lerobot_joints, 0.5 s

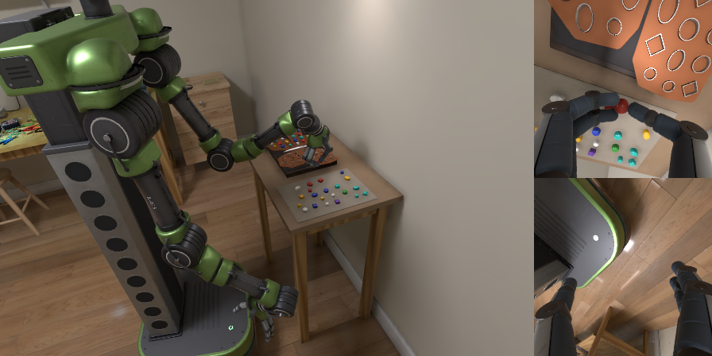R joints 17 0 57 15 -112 24, 257 -248 456, -29 8 -95, 73 -63 -28, 126, tips 0 -75 146, 12 74 147, -12 74 147. L joints -16 19 105 -25 -92 -146, 588 124 831, -2 -1 -100, 90 44 -2, 10, tips 0 14 129, 12 -13 131, -12 -13 131. Torso joints 500. Base. Camera 329 -868 1505, 5 81 -58, 99 -12 -9
{"right_j1.pos": 17.1, "right_j2.pos": 0.0, "right_j3.pos": 57.2, "right_j4.pos": 15.2, "right_j5.pos": -111.8, "right_j6.pos": 23.7, "right_grip.pos": 100, "right_thumb_x.pos": 0.0, "right_thumb_y.pos": -74.8, "right_thumb_z.pos": 145.6, "right_index_x.pos": 11.5, "right_index_y.pos": 73.6, "right_index_z.pos": 146.7, "right_middle_x.pos": -11.5, "right_middle_y.pos": 73.6, "right_middle_z.pos": 146.7, "left_j1.pos": -15.7, "left_j2.pos": 19.0, "left_j3.pos": 104.5, "left_j4.pos": -24.6, "left_j5.pos": -92.2, "left_j6.pos": -146.2, "left_grip.pos": 8, "left_thumb_x.pos": 0.0, "left_thumb_y.pos": 14.5, "left_thumb_z.pos": 128.8, "left_index_x.pos": 11.5, "left_index_y.pos": -12.9, "left_index_z.pos": 130.6, "left_middle_x.pos": -11.5, "left_middle_y.pos": -12.6, "left_middle_z.pos": 130.6, "t1.pos": 500.0, "forward.pos": 0.0, "left.pos": 0.0, "turn_left.pos": 0.0}

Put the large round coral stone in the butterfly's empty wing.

{"right_j1.pos": 17.0, "right_j2.pos": 0.1, "right_j3.pos": 57.1, "right_j4.pos": 15.2, "right_j5.pos": -111.7, "right_j6.pos": 23.7, "right_grip.pos": 100, "right_thumb_x.pos": 0.0, "right_thumb_y.pos": -74.8, "right_thumb_z.pos": 145.6, "right_index_x.pos": 11.5, "right_index_y.pos": 73.6, "right_index_z.pos": 146.8, "right_middle_x.pos": -11.5, "right_middle_y.pos": 73.6, "right_middle_z.pos": 146.8, "left_j1.pos": -4.5, "left_j2.pos": 7.7, "left_j3.pos": 119.9, "left_j4.pos": -13.8, "left_j5.pos": -93.6, "left_j6.pos": -161.0, "left_grip.pos": 5, "left_thumb_x.pos": 0.0, "left_thumb_y.pos": 13.0, "left_thumb_z.pos": 127.5, "left_index_x.pos": 11.5, "left_index_y.pos": -10.9, "left_index_z.pos": 129.6, "left_middle_x.pos": -11.5, "left_middle_y.pos": -10.9, "left_middle_z.pos": 129.6, "t1.pos": 500.0, "forward.pos": 0.0, "left.pos": -0.1, "turn_left.pos": 0.0}
